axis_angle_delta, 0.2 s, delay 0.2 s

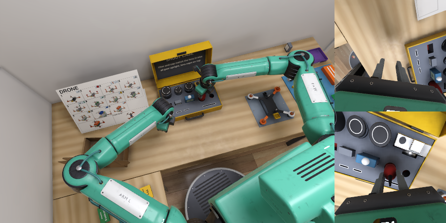R 599 -144 106, 6 1 -100, 25 -97 0, 31. L 522 126 152, 0 0 -100, 70 -71 0, 32. Base. Camera 189 226 1097, 39 -14 -91, -49 -87 -8

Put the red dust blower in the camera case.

right position: 0.0 0.0 -3.3; rotation: -0.41 0.87 0.28 0.1; gripper: 0.0
left position: 0.0 0.0 0.0
base: 0.0 0.0 0.0
